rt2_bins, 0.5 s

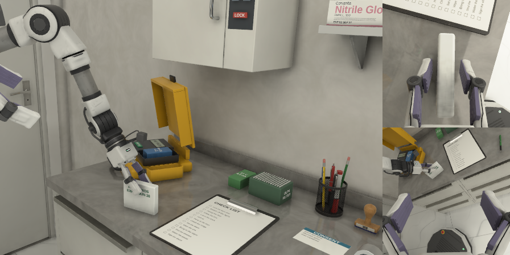R 546 -274 1316, 53 66 -54, 52 -75 -41, 96. L 684 136 979, 54 -29 -79, -47 -88 1, 41. Camera 790 -852 1446, 3 96 -28, 100 -2 4

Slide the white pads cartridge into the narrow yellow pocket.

0 128 128 128 128 128 128 0 128 127 125 128 128 130 220
